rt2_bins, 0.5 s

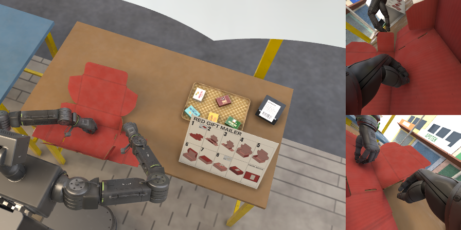R 508 -195 880, 27 28 -92, 68 63 39, 2, tips 12 32 104, 17 47 106, 3 46 106, -11 47 102, -23 49 92. L 457 -5 815, 0 0 -100, -43 90 0, 1, tips 13 -33 105, 18 -46 105, 3 -47 105, -10 -47 102, -23 -49 91. Base. Camera -138 -606 2533, 44 12 -89, 34 -94 4

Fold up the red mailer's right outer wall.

0 69 114 124 150 108 158 249 128 128 128 128 128 128 128 128 128 128 128 128 128 128 128 128 128 128 128 128 128 250 128 128 128 128 128 128 128 128 128 128 128 128 128 128 128 128 128 128
